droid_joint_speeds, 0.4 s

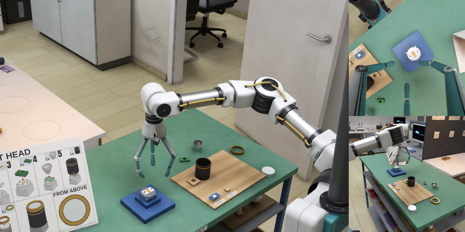R joints 111 13 -99 79 109 -89 42, 648 23 119, -4 1 -100, 93 38 -4, 80, tips 0 -46 199, 40 23 199, -40 23 199. Torso joints 289. Base. Camera -358 993 1170, 59 -62 -51, -71 -71 4

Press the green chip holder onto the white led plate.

[-0.09, 0.35, 0.08, 0.02, -0.19, -0.10, -2.17, 0.54, 0.000, 0.000, 0.000, 0.000, 0.000, 0.000, 0.000, 0.000, 0.000, -0.002, 0.000, 0.000, 0.000]
